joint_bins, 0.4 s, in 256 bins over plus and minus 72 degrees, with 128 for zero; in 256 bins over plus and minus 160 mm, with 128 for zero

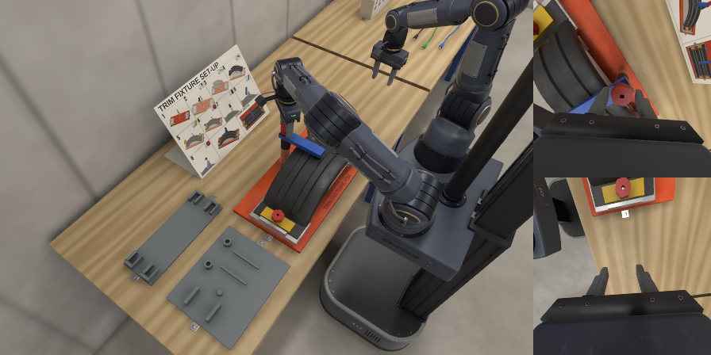R joints -74 30 -94 118 13 58 70, 348 -261 212, 0 0 -100, 100 -9 0, 50. L joints 6 40 33 87 -41 72 92, 504 119 188, 0 0 -100, 79 -62 0, 47. Torso joints 579. Base. Camera 66 834 1046, 35 -48 -80, -81 -58 -1

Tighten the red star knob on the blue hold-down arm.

128 128 128 128 128 128 128 116 121 126 118 128 134 125 170 16 128 128 128 128
